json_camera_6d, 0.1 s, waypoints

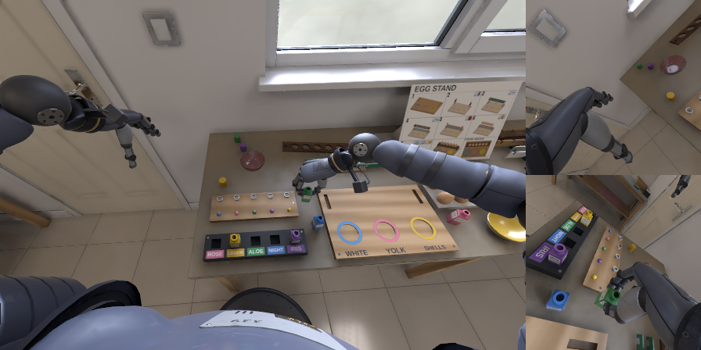R 146 55 628, 0 61 80, -99 -8 6, 23, tips 15 27 124, 23 65 126, 6 65 125, -10 40 61, -21 39 55. L -314 -75 511, 0 61 79, -15 78 -60, 96, tips 15 12 123, 21 -106 124, 4 -106 125, -13 -107 122, -28 -104 102. Base. Head 9 53. Camera 1396, 0 -61 -79
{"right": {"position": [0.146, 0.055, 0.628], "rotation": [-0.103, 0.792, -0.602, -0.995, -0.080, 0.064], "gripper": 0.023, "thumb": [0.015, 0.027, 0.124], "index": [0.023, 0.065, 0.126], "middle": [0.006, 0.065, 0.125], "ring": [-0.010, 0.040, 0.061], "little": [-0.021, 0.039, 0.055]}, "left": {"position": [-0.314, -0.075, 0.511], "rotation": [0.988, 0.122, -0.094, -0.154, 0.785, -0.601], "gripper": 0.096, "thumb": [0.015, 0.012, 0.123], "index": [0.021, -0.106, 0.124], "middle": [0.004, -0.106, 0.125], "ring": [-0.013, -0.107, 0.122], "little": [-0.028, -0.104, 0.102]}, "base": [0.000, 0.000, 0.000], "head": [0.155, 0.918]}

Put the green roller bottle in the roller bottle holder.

{"right": {"position": [0.096, 0.080, 0.596], "rotation": [0.380, 0.733, -0.565, -0.925, 0.302, -0.230], "gripper": 0.009, "thumb": [0.017, 0.048, 0.118], "index": [0.022, 0.054, 0.122], "middle": [0.005, 0.054, 0.121], "ring": [-0.010, 0.040, 0.058], "little": [-0.021, 0.039, 0.053]}, "left": {"position": [-0.316, -0.075, 0.512], "rotation": [0.988, 0.122, -0.094, -0.154, 0.785, -0.600], "gripper": 0.096, "thumb": [0.015, 0.012, 0.123], "index": [0.021, -0.106, 0.124], "middle": [0.004, -0.106, 0.125], "ring": [-0.013, -0.107, 0.122], "little": [-0.028, -0.104, 0.102]}, "base": [0.000, 0.000, 0.000], "head": [0.149, 0.915]}
